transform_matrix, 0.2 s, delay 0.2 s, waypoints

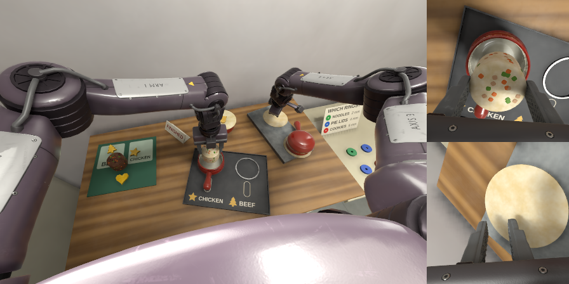R 647 -468 80, 38 -38 -84, -59 60 -54, 25. L 457 -83 137, 0 0 -100, -11 -99 0, 67. Base. Camera 127 -19 689, 54 -12 -83, -22 -97 0
right matrix: -0.714 -0.588 0.380 0.647 -0.700 0.602 -0.384 -0.468 -0.003 -0.540 -0.842 0.080; gripper: 0.025
left matrix: 0.993 -0.115 -0.005 0.457 -0.115 -0.993 -0.003 -0.083 -0.004 0.004 -1.000 0.137; gripper: 0.067
base: 0.000 0.000 0.000

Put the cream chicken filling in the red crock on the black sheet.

right matrix: -0.714 -0.588 0.380 0.647 -0.700 0.602 -0.384 -0.469 -0.003 -0.540 -0.842 0.080
left matrix: 0.993 -0.119 -0.003 0.456 -0.119 -0.993 -0.005 -0.083 -0.003 0.006 -1.000 0.125; gripper: 0.063
